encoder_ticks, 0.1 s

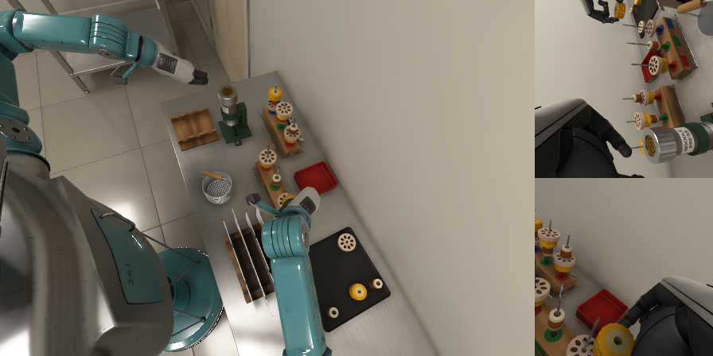R joints 67 35 -59 115 45 -80 69, 511 -72 197, -2 31 -95, 100 8 0, 24, tips 15 19 124, 15 72 125, 6 44 66. L joints 31 90 -19 131 68 -45 -24, 474 349 272, 58 32 -74, -50 87 -1, 14, tips 15 -26 125, 16 -67 126, 6 -44 74. Torso joints 322. Base. Camera 317 -204 822, 26 32 -91, 84 -53 5
2809,2443,1380,3352,2565,1136,2829,24,15,19,124,15,72,125,6,44,66,2401,3074,1829,3535,2824,1540,1778,14,15,-26,125,16,-67,126,6,-44,74,322,0,0,2048

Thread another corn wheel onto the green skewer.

2867,2345,1368,3289,2563,1090,2849,9,16,25,123,16,67,125,6,44,65,2400,3075,1829,3534,2825,1542,1777,14,15,-26,125,16,-67,126,6,-44,74,323,0,0,2048
